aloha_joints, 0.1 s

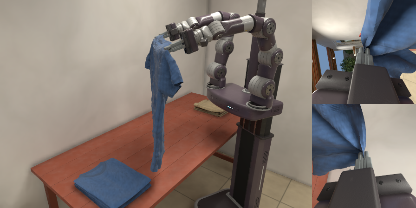R joints 4 -17 -7 124 -39 11 -42, 461 -243 1521, 93 -18 -31, 28 -18 94, 3. L joints 0 -10 27 81 46 16 -145, 591 143 1521, 93 -20 -31, -28 17 -95, 3. Torso joints 868. Base. Camera 1056 1055 1690, -38 -85 -38, -91 41 -2
[-0.001, -0.179, 0.467, 1.406, 0.806, 0.284, -2.528, 0.04, 0.065, -0.295, -0.129, 2.160, -0.682, 0.198, -0.734, 0.03, 0.868, 0.000, 0.000, 0.000]

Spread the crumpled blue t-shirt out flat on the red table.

[-0.010, -0.197, 0.504, 1.372, 0.729, 0.287, -2.437, 0.06, 0.076, -0.270, -0.145, 2.149, -0.635, 0.198, -0.791, 0.00, 0.867, 0.000, 0.000, 0.000]
